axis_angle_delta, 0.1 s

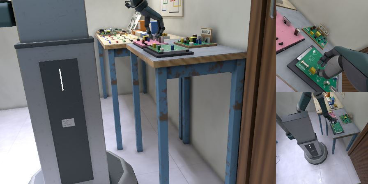R 83 -437 882, 1 0 -100, 1 -100 0, 16, tips 15 31 124, 24 62 125, 7 62 125. Base. Camera -1067 -78 993, 93 -21 -31, -24 -97 -6

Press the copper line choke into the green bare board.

position: 0.0 0.0 0.0; gripper: 1.7; thumb: 0.0 0.0 0.0; index: 0.0 0.0 0.0; middle: -0.1 0.0 0.0
base: 0.0 0.0 0.0
